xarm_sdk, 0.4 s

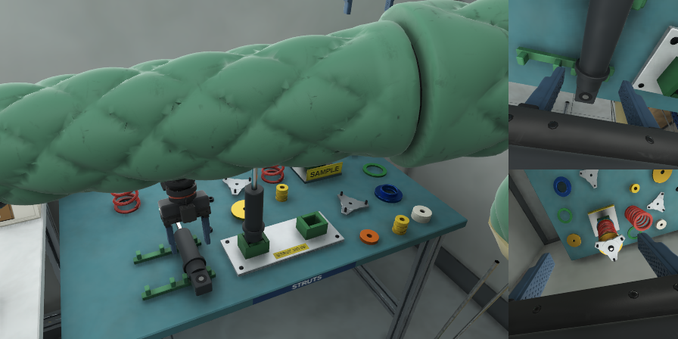R 742 7 564, 0 0 -100, 0 100 0, 110. L 531 536 92, -26 -3 -97, 10 -100 0, 72. Camera -136 605 744, 79 -27 -55, -31 -95 2
right.set_servo_cartesian([742.4, 7.1, 564.4, -179.8, -0.1, -180.0])
right.set_gripper_position(850)
left.set_servo_cartesian([531.1, 535.9, 91.8, 180.0, 15.1, 5.5])
left.set_gripper_position(557)

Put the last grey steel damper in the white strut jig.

right.set_servo_cartesian([741.5, 6.5, 565.1, -179.8, -0.1, -180.0])
left.set_servo_cartesian([532.3, 536.2, 87.0, 180.0, 15.1, 5.6])
